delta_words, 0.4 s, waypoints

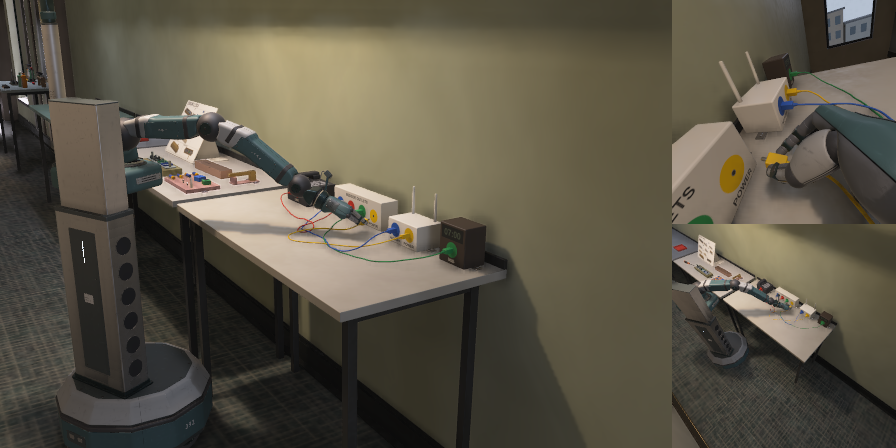R 84 638 2151, 73 57 37, 42 6 -91, 6, tips 15 32 125, 16 60 126, 7 45 62. Base. Camera 683, 0 29 96, 100 0 0

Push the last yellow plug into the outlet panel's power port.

R right 9 away 66 tipaway 0 close 6t500509497i501491497m500500500 B501500458
